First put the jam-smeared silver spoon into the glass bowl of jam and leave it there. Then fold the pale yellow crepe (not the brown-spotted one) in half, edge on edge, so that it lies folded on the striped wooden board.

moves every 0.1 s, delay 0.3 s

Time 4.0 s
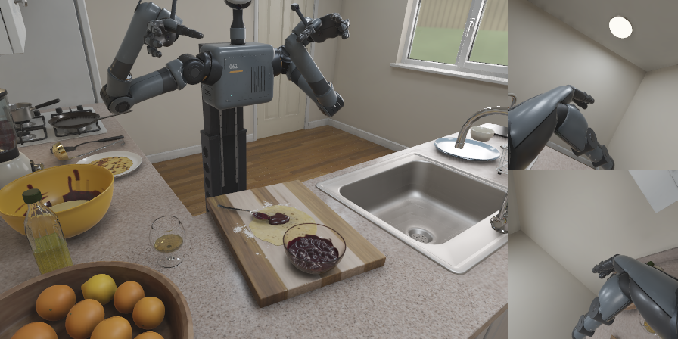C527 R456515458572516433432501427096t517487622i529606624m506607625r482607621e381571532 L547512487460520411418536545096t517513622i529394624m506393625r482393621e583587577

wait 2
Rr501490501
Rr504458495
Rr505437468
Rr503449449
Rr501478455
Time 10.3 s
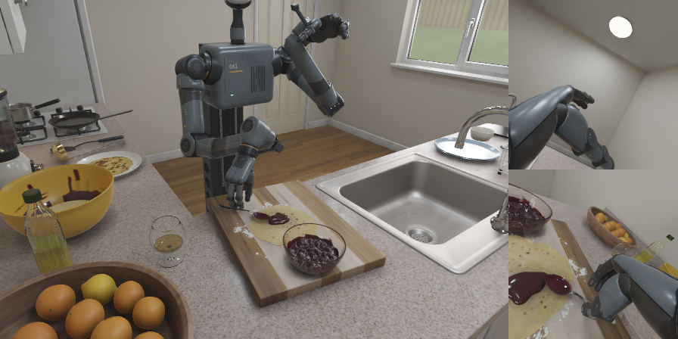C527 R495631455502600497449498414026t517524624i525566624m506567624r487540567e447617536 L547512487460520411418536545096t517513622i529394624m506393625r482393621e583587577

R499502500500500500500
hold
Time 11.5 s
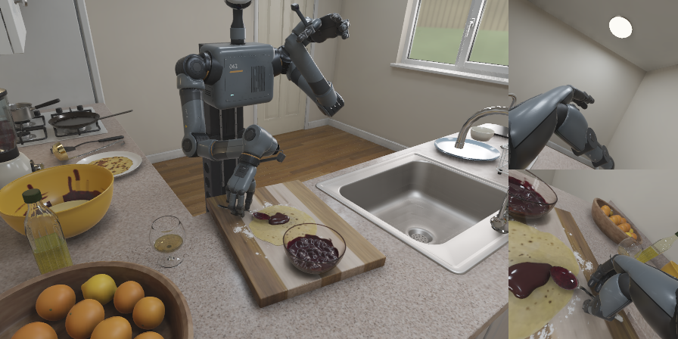C527 R495637454500600500449500414025t517527623i525568624m506567624r487540566e447618536 L547512487459520411418536545096t517513622i529394624m506393625r482393621e583587577

Rt500499500
hold
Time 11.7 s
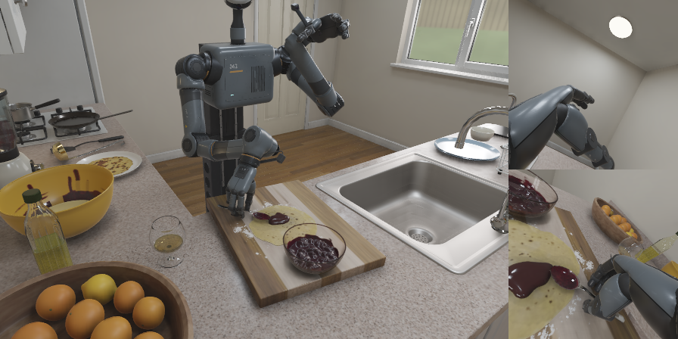C527 R495638454500600500449500414025t517527623i525568624m506567624r487540566e447618537 L547512487459520411418536545096t517513622i529394624m506393625r482393621e583587577

hold
hold
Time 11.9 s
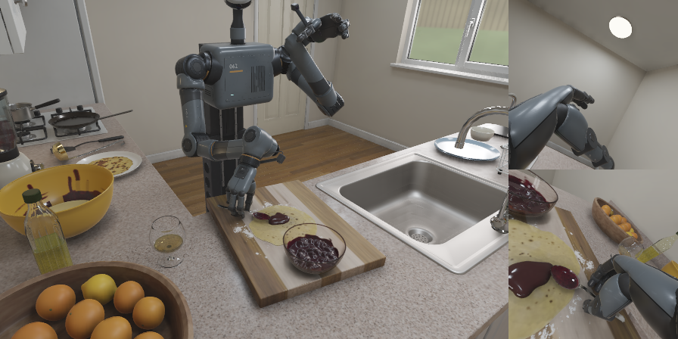C527 R495638454500600500449500414025t517527623i525568624m506567624r487540566e447618537 L546512487459520411418536545096t517513622i529394624m506393625r482393621e583587577

hold
hold
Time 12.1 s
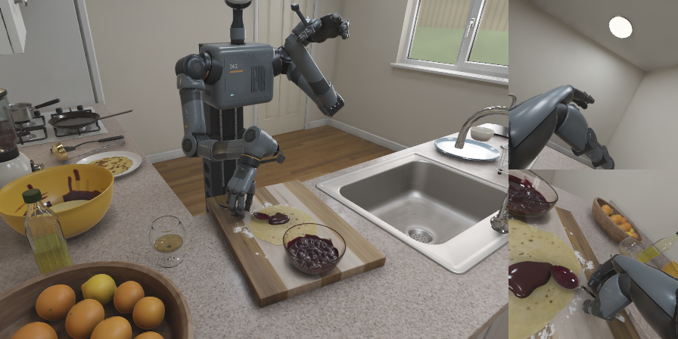C527 R495638454500600500449500414025t517526623i525568624m506567624r487540566e447618537 L547512487459520411418536545096t517513622i529394624m506393625r482393621e583587577

Rt500504500i500496500m500496500
hold
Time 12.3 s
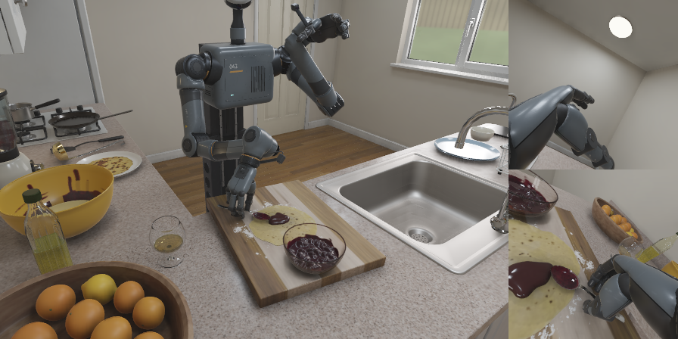C527 R495638454500600500449500414025t517526623i525568624m506567624r487540566e447618537 L547512487459520411418536545096t517513622i529394624m506393625r482393621e583587577

Rt500505500i500496500m500496500
Rt500504500i500496500m500496500
